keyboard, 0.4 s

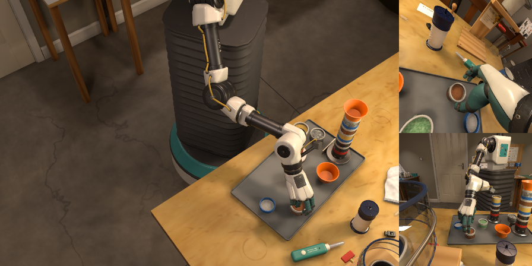R 292 1438 733, 0 100 0, 39 0 -92, 68, tips 15 6 125, 24 88 125, 7 88 125, -10 40 66, -22 39 59. Base. Camera 2257, -3 82 58, 100 3 0

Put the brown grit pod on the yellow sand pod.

> a1 f19 w1
